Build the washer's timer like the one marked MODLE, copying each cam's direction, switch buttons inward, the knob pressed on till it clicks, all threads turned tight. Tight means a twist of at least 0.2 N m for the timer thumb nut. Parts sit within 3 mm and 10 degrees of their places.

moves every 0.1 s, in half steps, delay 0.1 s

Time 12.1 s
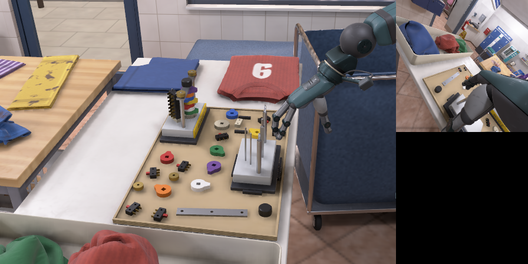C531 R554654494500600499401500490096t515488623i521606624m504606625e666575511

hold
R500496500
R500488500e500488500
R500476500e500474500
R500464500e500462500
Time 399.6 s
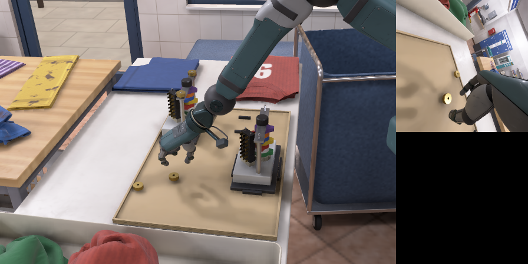C531 R476688518495593536401500484025t515518624i515575625m507543574e559568492

R495506498
R499502498
hold
hold
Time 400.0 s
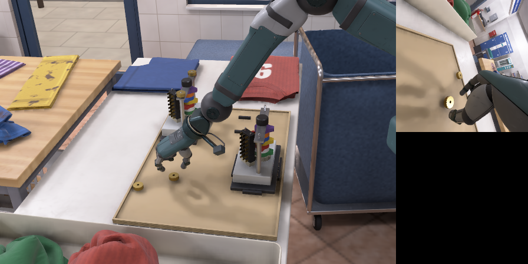C531 R474691518494593537402500482025t515518624i515575625m507543574e557571492

hold
hold
R500516500t500503500i501497500
R498530501t500509499i501492499m500500498
R498536501t500504500i500497500m499500500
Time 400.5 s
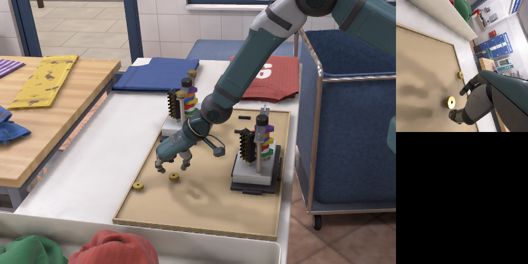C531 R474693518494593537402500482024t515520624i515573625m507543574e556572492

R498528501t500510498i500491498m500500498
R500518500t500497500i500503500m500500501
R500508500
Ri500505501
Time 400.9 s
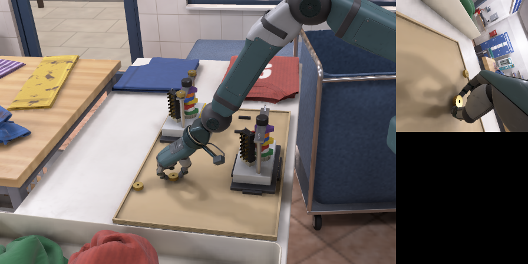C531 R474698518494593537402500482015t515525624i516568624m506543573e554576493

Rt500496501i499503501
hold
Ri499503501
hold
hold
R498504501
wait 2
Rt500506500i500495500
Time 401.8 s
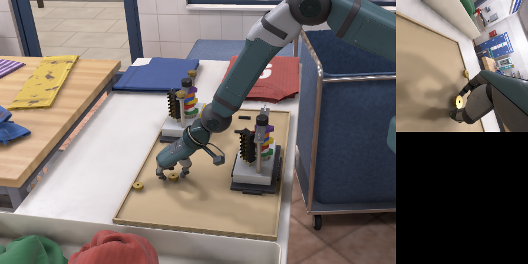C531 R473698518493593537402500482022t515521625i515572626m506543574e554577493

Ri500494500
Ri500493500
R499504503t501506500i501492500
Rt501506500i501491500
Ri501491499
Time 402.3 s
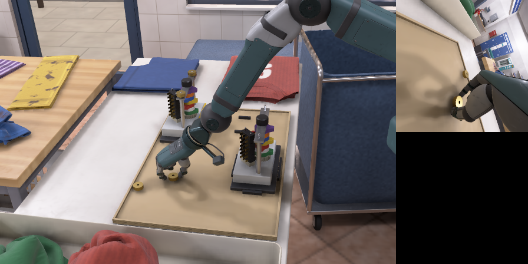C531 R473698518493593537402500482015t515526625i515569626m506543574e554577493

Rt500499500i501489499
Rt500503499i501491498
Rt500507498i502488497m500500498
Rt501513496i502486495m500500497
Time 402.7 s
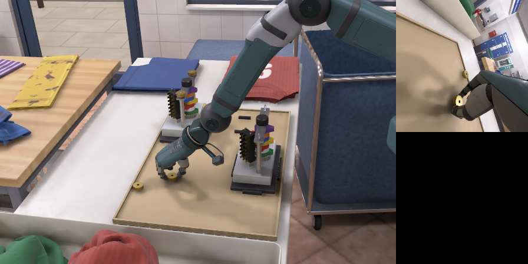C531 R473698518493593537402500482012t515527625i515565627m506543574e554577493

Rt501513497
Ri503485496m500500497
R505502502m500500497
R518488507m500500497
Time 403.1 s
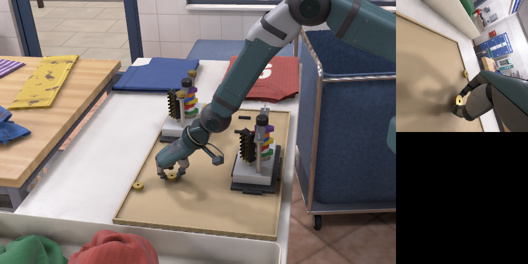C531 R473698518493593537402499482009t515530624i515565626m507543571e554577493

R534468514500504500500m500500497
R558444525500508500500t500510497i501487496m500500497
R584430534500510500500t500507498i500491497m500500497
R600424542500514500500t500506499
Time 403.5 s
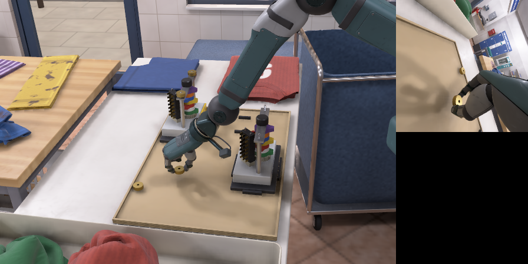C531 R480692521494593537401500485010t515529625i516564627m507543567e558569494

R606424546499516498500t501509498m500501498
R610424549499518498500t501511498i502490498
R612426550499518498500t501513497m500501498
R612426550499520498500i502488497
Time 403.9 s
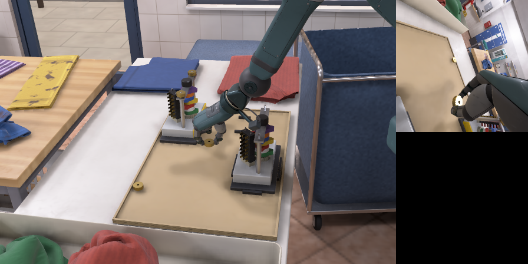C531 R501677529498593537400499496011t515528625i515563626m507544565e574552495

R613430552499520498500t501513497i502486496
R612434550502522499500
R607444548502522499500t501512497m500500499
R584464538499518498500
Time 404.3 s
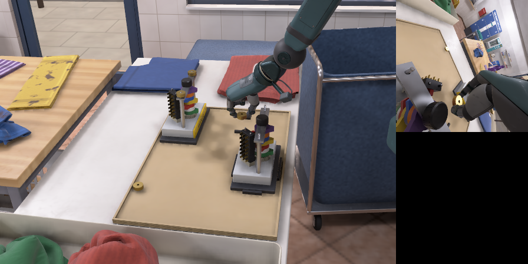C531 R524662538503593537401499510010t516529625i516564627m507545564e594539493

R556486530499514498500
R532498519
R515500511
R507498506t500509498i501490497
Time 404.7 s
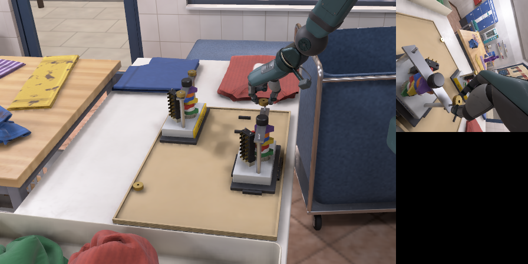C531 R537658543507593537402500520010t516529625i516564626m507545563e603535491

Rt500506498i500492498m500500501
R501500502500500500500m500500502
Rt501507498m500500503
hold
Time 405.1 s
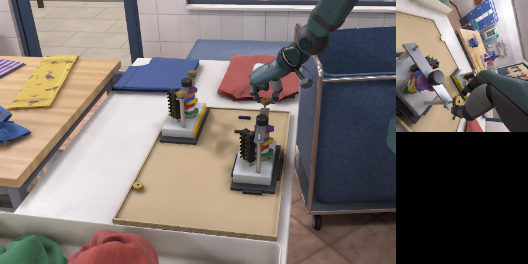C531 R538657544508593537402500520011t516528625i515564626m507545563e603535491

hold
R499506503
R498512505500502500500
R499518503
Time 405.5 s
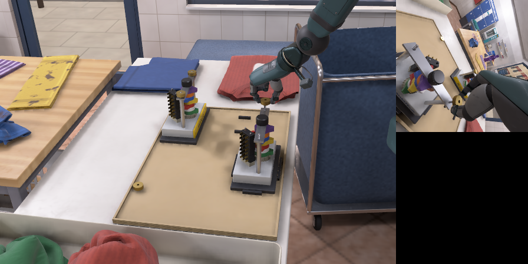C531 R538658544508593537402500520011t516528625i515564626m507545566e602535491

R500520500t499508498m500499501
R500514500500500500500
R500506500
Ri501492498
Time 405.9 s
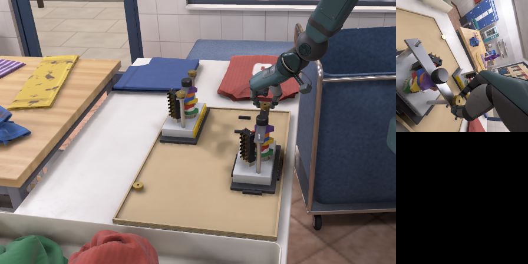C531 R538661545508593536402500521011t516528624i515564626m507544566e600537493

Rt499509498i501491497
Rt499507498i501493498m500501499
Rt500502500i500498500m500500499
R499502503498504501500t500499500i500501500m500499500
R499500507489516505500t500497500i500503500m500499501
R501498513480528509500t500495500i500505500
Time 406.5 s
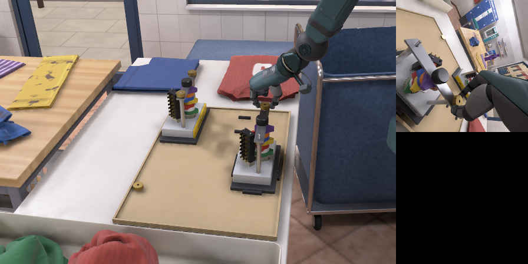C531 R538661545508593536402500522012t516527625i515565627m507544566e600537493

R503496516473540514500t500485500i500516499m500501503
R501496519469546515500t499487500i500512499m499500505
R504496520466552517500t499493500i500508499m499500506
R504498520468552516500t499500500
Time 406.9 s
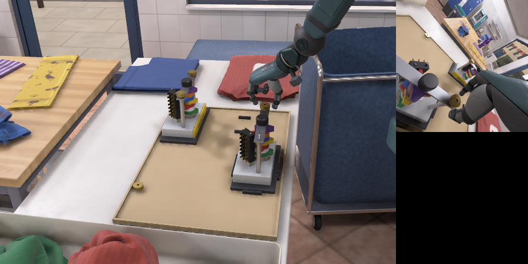C531 R538661547506598517412498547029t516516625i515577626m507543569e600537495

R495498509479534511500m500500503
R483500496492510506500i500499500
R476500489500496500500
R475500487502492499500
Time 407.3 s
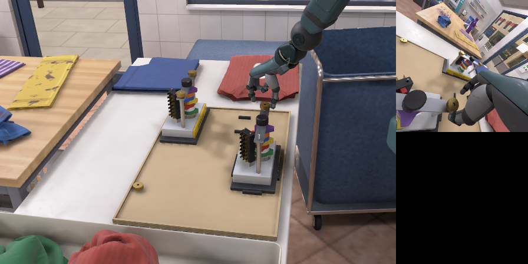C531 R537661548500600500426500567030t514515625i515578625m506543574e600538496

R471500493500494500500t503503500
R467500503500496500500t504505500
R468500516t504508499
R474500526503500501500t502511499
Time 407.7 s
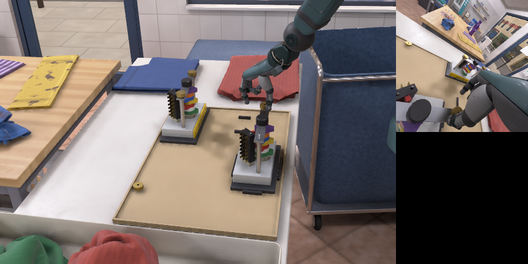C531 R531661546501600499423501564037t515508625i515578625m506543574e597539497

R487500531503502501500t498513499
R500500530501504502500t495510499
R513500525500506500500t491507499
R521500519500504500500
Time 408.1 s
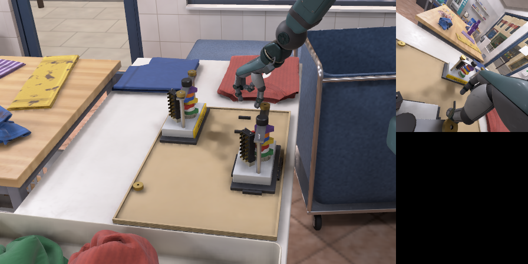C531 R528661552500600500424500566025t520520624i515578625m506543574e595541499

R527500508502504499500t498496501
R530500498t500494501
R527500486500502500500
R523500477500500500500t501494501
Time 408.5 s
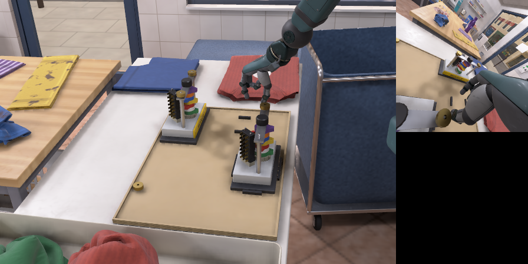C531 R533661554500600500427500568024t514521624i515578625m506543574e598540499

R514500470500498500500t502493501
R502502469500494500500t503493501
R486502473500494500500t505494500
R475500478500492500500t506497500
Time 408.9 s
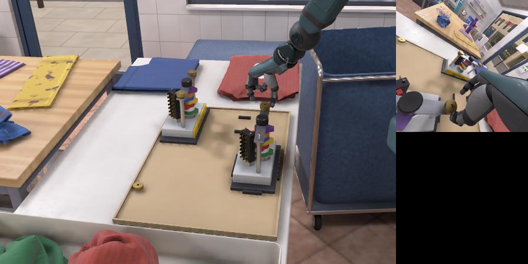C531 R536661549500600500426500567030t511515624i515578625m506543574e599538497

R469500489t506500500
R468500502500496500500t505504500
R472500516t502505500
R478500525500502500500t500508500
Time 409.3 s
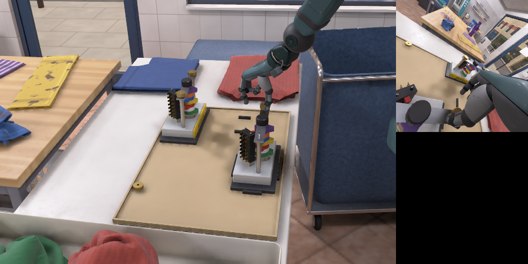C531 R531661546500600500423500564037t518509625i515578625m506543574e597539497

R486500530500504500500t497509500
R498500531500504500500t494510499
R514500527500506500500t492509499
R523502518500506500500t490504499
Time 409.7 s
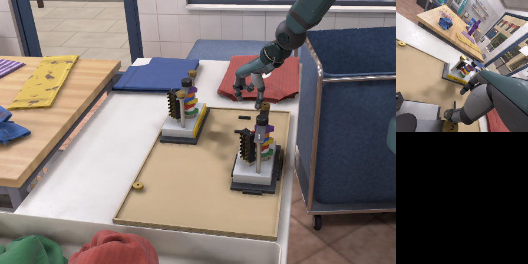C531 R528661552500600500424500565029t523516624i515578625m506543574e595541499

R528500505
R529500496502502499500t497497500
R527500486500502500500
R522500480t501495501
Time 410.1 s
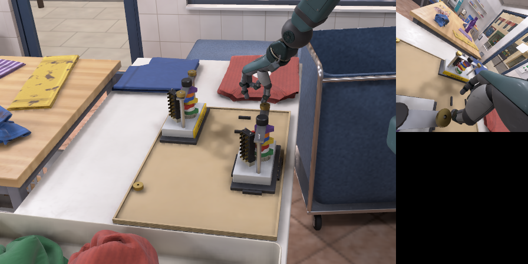C531 R533661554500600500427500568025t513521623i515578625m506543574e598540499

R512500473500498500500t502494501
R500500470500494500500t503493501
R488502472500492500500t505494501
R476500480500492500500t506497501
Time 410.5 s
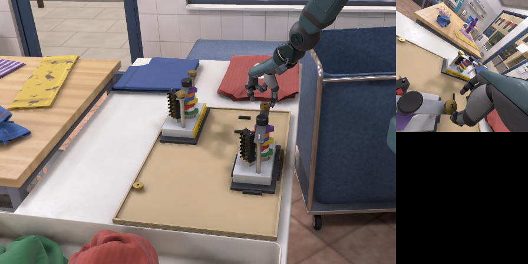C531 R536661549500600500426500567029t511516624i515578625m506543574e599538497

R470500491t506500501
R467500503500496500500t505503500
R469500515500498500500t504506500
R475500524500502500500t502509500
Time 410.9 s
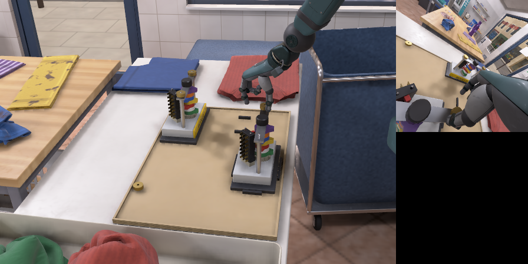C531 R531661546500600500423500563038t516508625i515578625m506543574e597539497

R485500530501504502500t499512500
R498500531501506502500t495510499
R512500528500506500500t492509499
R521500519500506500500t490504499
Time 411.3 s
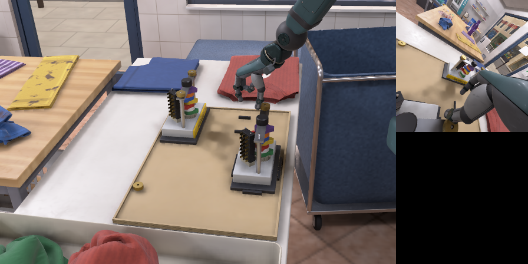C531 R528661552500600500424500565028t524517625i515578625m506543574e595541499

R527500508t492500500
R527500497500502500500t497497500
R527500486t499495500
R522500480500500500500t501495500
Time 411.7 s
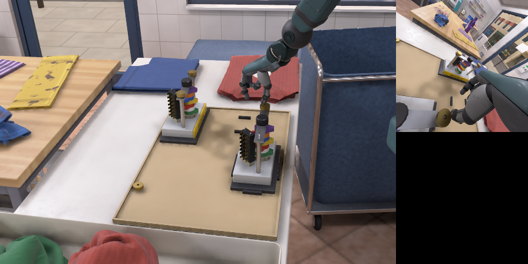C531 R533661554500600500427500568024t513521624i515578625m506543574e597540499

R512500473500496500500t502493501
R504500468500494500500t503493501
R499502468t505494501
R500500470500496500500t506497501
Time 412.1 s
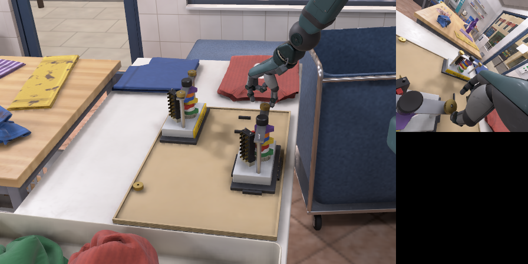C531 R536661549500600500425500567030t511516624i515578625m506543574e599538497

R501500482t502500500
Rt500502500
hold
Rt499502500
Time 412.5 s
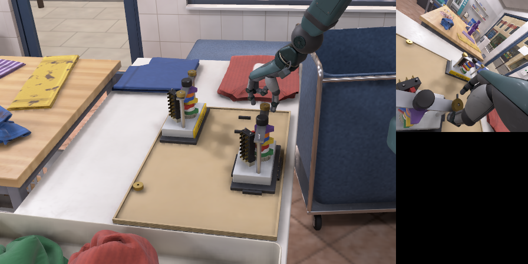C531 R536661545500600500424500565032t516514625i515578625m506543574e600537495

hold
hold
hold
R489500505500500500500
R478500509500498500500
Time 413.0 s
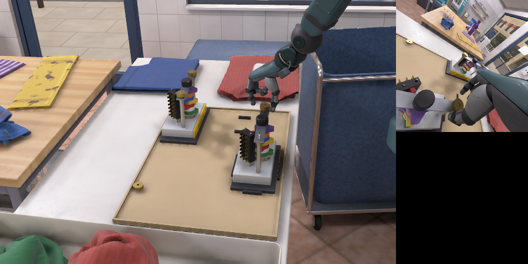C531 R536661545500600500424500565030t515515625i515578625m506543574e600537495

R471500508
R468500507500496500500
R471500514t500505499
R475500524501500502500t499509499
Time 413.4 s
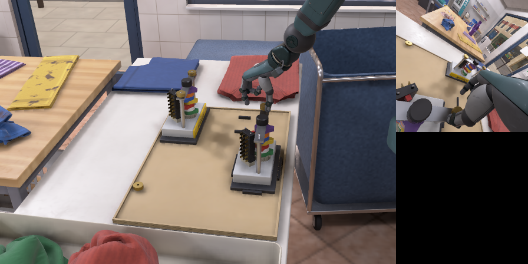C531 R531661546500600500423501564036t516509625i515578625m506543574e597539497

R483498531501504502500t497511499
R495498535500504500500t493513499
R509498531500504500500t490512499
R520500522500504500500t488507499
